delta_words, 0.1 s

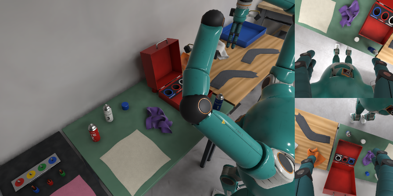R 404 489 896, 0 100 0, -45 0 -90, 126, tips 0 -75 146, 12 74 147, -12 74 147. L 206 525 644, 0 100 0, 44 0 90, 126, tips 0 75 145, 12 -74 147, -12 -74 147. Base. Camera 948, -2 70 71, 100 2 0

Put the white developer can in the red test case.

R left 1 near 1 tipaway 0 L left 1 near 1 tipaway 0 B509522489
